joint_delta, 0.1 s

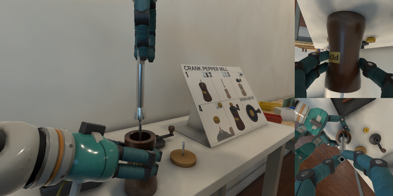R joints 112 81 -76 115 -64 96 -75, 376 -234 270, 0 0 -100, 71 -70 0, 11, tips 0 -13 146, 12 5 144, -12 25 147. L joints 70 25 -74 103 -135 25 112, 380 -223 76, 14 -90 -41, 99 16 -1, 47, tips 0 32 145, 12 -31 146, -12 -33 146. Torso joints 479. Base. Camera 177 -62 230, 73 -66 -17, -67 -74 0

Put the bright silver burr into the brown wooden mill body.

R499501500502499498501489t500508497i500489495m500500500 L498500501500497499499485t500468489i500525494m500526492 B500500500
